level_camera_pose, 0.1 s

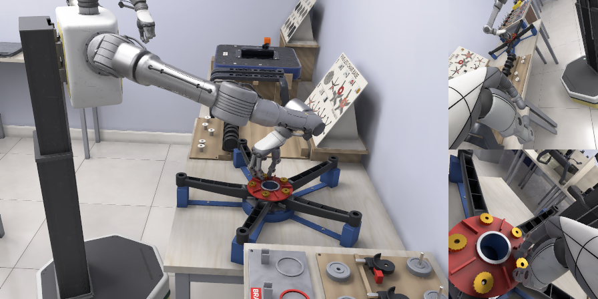R 162 748 1276, 0 100 0, -94 0 -35, 14, tips 16 34 134, 26 63 135, 4 65 135, -11 47 60. L -361 528 2119, 0 100 0, -54 0 84, 4, tips 17 -36 122, 19 -66 124, 7 -47 80, -11 -43 71. Base. Camera 1620, 2 46 89, 100 -4 0
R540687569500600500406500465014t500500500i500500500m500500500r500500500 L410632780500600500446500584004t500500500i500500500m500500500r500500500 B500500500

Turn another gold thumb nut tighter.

R540687569500600500404500473000t503538482i496483493m501482491
